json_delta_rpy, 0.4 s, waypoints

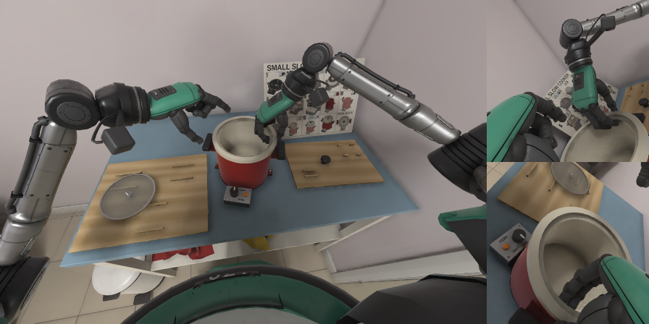R 441 -158 177, -4 -20 -98, 18 96 -21, 16, tips 12 30 125, 21 61 125, 6 61 124, -10 43 56, -22 42 51. L 411 10 273, 22 -46 -86, -43 75 -51, 56, tips 15 0 125, 15 -97 126, 6 -44 74, -10 -40 66, -22 -39 60. Base. Head -9 48. Camera 102 -13 515, 61 -10 -79, -16 -99 1

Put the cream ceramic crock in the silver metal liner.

{"right": {"position": {"x": -0.7, "y": 0.1, "z": 15.9}, "rotation": {"roll": -0.4, "pitch": 0.0, "yaw": 0.2}, "grip": 0.28, "thumb": {"thumb_x": -0.1, "thumb_y": -6.4, "thumb_z": -0.9}, "index": {"index_x": -0.1, "index_y": 7.4, "index_z": 0.0}, "middle": {"middle_x": -0.4, "middle_y": 7.3, "middle_z": 0.2}, "ring": {"ring_x": 0.0, "ring_y": -1.0, "ring_z": 1.0}, "little": {"little_x": 0.0, "little_y": -1.0, "little_z": 1.0}}, "left": {"position": {"x": 2.8, "y": 83.8, "z": -42.8}, "rotation": {"roll": 7.6, "pitch": 3.3, "yaw": 0.3}, "grip": 0.28, "thumb": {"thumb_x": 0.0, "thumb_y": -20.6, "thumb_z": -0.3}, "index": {"index_x": 0.2, "index_y": 21.0, "index_z": -0.5}, "middle": {"middle_x": 0.3, "middle_y": 0.4, "middle_z": 0.6}, "ring": {"ring_x": -0.4, "ring_y": -0.2, "ring_z": 0.6}, "little": {"little_x": 0.4, "little_y": 0.7, "little_z": 0.3}}}
